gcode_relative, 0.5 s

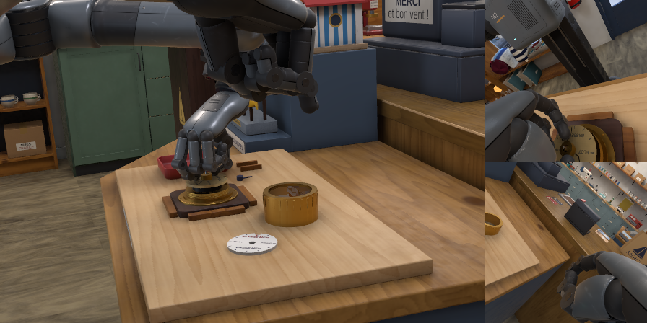R 516 -193 1085, 8 3 -100, 92 37 8, 0, tips 35 77 95, 30 110 120, 6 40 65, -13 38 60. L 549 282 902, -1 0 -100, 81 59 -1, 9, tips 17 -28 108, 25 -63 109, 6 -43 74, -13 -40 66. Camera 383 -698 1195, 22 94 -26, 97 -24 -7

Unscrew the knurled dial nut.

T1 G91 G1 X-0.1 Y-0.1 Z0.0
T2 G91 G1 X1.0 Y-0.1 Z0.0 A0.0 B0.0 C10.5 S3.8
T2 M100 (thumb) 0.1 -1.3 -0.7
T2 M100 (index) 0.4 3.6 -1.5
